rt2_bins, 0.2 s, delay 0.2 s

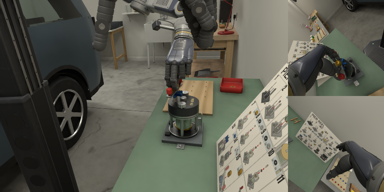R 369 -394 1247, 0 0 -100, 100 0 0, 96, tips 15 -12 123, 21 106 124, 4 106 125, -13 107 122, -28 104 102. L 415 -13 1036, 0 1 -100, 33 94 0, 21, tips 16 -28 124, 24 -63 125, 6 -64 125, -10 -42 56, -22 -42 51. Base. Camera 387 -644 1288, -11 90 -42, 99 8 -8

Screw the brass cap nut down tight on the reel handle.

0 128 128 128 128 128 128 0 128 128 128 128 128 128 128 128 128 128 128 128 128 128 128 127 128 128 128 128 194 184 128 128 128 128 127 128 128 127 128 128 128 131 128 129 130 128 128 128
